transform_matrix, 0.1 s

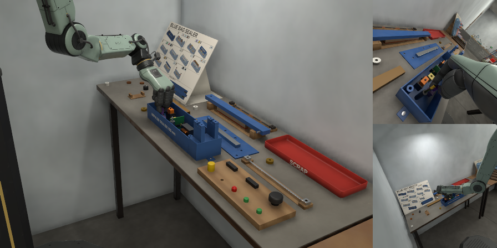R 504 44 57, 1 -6 -100, 18 -98 6, 0, tips -3 57 141, 25 51 144, 8 55 75, -14 52 68. Base. Camera -225 -1154 671, 51 74 -43, 83 -56 2
matrix: 0.983 0.181 0.013 0.504 0.182 -0.981 -0.063 0.044 0.002 0.064 -0.998 0.057; gripper: 0.000; thumb: -0.003 0.057 0.141; index: 0.025 0.051 0.144; middle: 0.008 0.055 0.075; ring: -0.014 0.052 0.068
base: 0.000 0.000 0.000

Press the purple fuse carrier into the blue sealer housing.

matrix: 0.983 0.182 -0.006 0.496 0.181 -0.982 -0.062 0.044 -0.017 0.060 -0.998 0.057; thumb: 0.021 0.071 0.139; index: 0.027 0.043 0.139; middle: 0.008 0.054 0.076
